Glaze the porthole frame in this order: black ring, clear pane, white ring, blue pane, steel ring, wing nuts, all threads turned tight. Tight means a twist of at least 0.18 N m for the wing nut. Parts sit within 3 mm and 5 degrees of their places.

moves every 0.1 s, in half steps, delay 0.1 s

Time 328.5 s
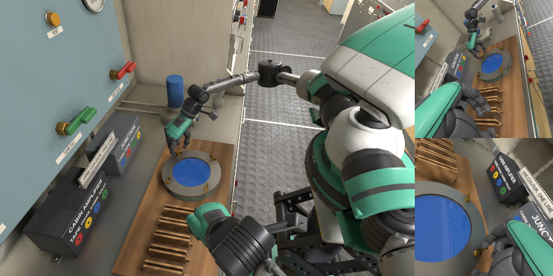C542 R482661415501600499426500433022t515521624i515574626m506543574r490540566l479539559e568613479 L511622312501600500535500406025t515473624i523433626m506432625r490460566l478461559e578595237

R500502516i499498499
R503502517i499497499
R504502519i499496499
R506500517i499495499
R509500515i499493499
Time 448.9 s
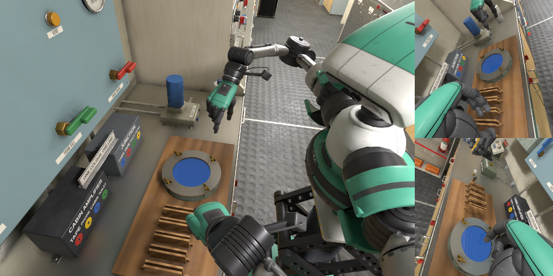C542 R519626412501600500445500417046t515505624i515589626m506543574r490540566l479539559e590595490 L511622312501600500534500406025t515473624i523433626m506432625r490460566l478461559e578594237

R421538450501494502500t500511500i500489500e412502467
R413542445501494502500t500510500i500488500
R412542443501494502500t500509500i500495500
R412544443499494503500t500507500i500494500
R412544443499494503500t500503499i500493499
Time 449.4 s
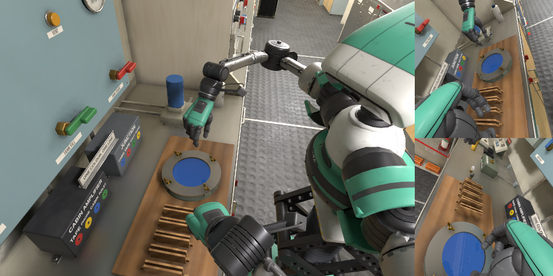C542 R500636400502600500449501414022t515521625i515572626m506543574r490540566l479539559e568596481 L511622312501600500535500406025t515473624i523433626m506432625r490460566l478461559e578594237

R412542443499494503500t501516495i502478494m500500498r500500498l500500498
R412544443501494502500t500502499i500497499m500501500r499500500l500499500e425514426
R419548446501494502500t501513497i502490497m500500499r500500499l500500499e434516425
R429552456t500493503i499511503m500500502r500500501l500500501e447520432
R455554471499498503500m500500501r500500501e471524457
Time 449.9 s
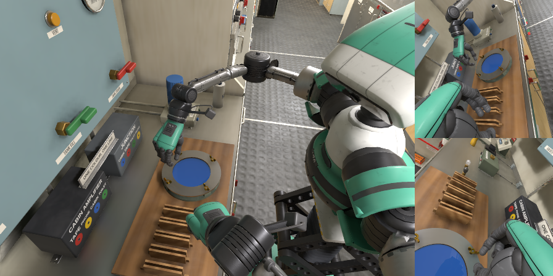C542 R478647386502600501454502411005t515531622i516560623m506544573r490540565l479539559e549601464 L511622312501600500535500406025t515473624i523433626m506432625r490460566l478461559e578594237

R479552489t499492502
R495534499
hold
hold
hold
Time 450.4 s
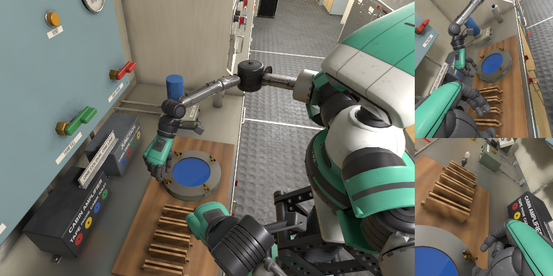C542 R472657382501600501455501411015t515526624i515568625m506544574r490540566l479539559e545605457 L511622312501600500534500406025t515473624i523433626m506432625r490460566l478461559e578594237

Rt508507500i504496500
Rt517506500i505494500
Rt516505500
Rt514502499i502497500
Rt510501499
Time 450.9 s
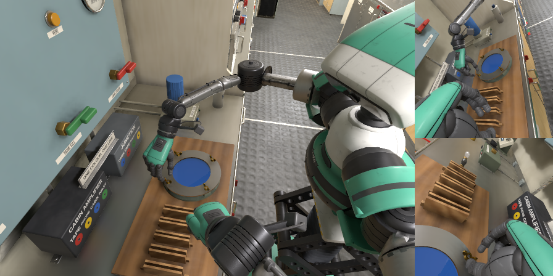C542 R472657382501600501454501411007t531531624i520563625m506544574r490540566l479539559e545605458 L511622312501600500535500406025t515473624i523433626m506432625r490460566l478461559e578594237

Rt506500499
hold
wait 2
R500510500
R502520499497502499500
R502524499
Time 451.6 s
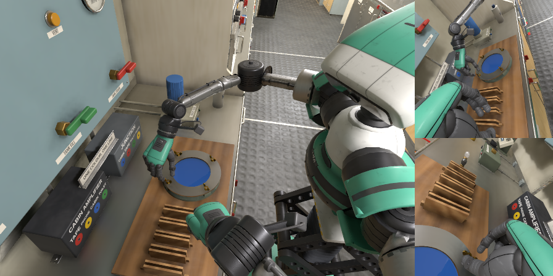C542 R472657382500600501454501411006t539532623i521562626m506544574r490540566l479539559e545605458 L511622312501600500535500406025t515473624i523433626m506432625r490460566l478461559e578594237

R500520500
R500512500
R500506500
R500500500
hold
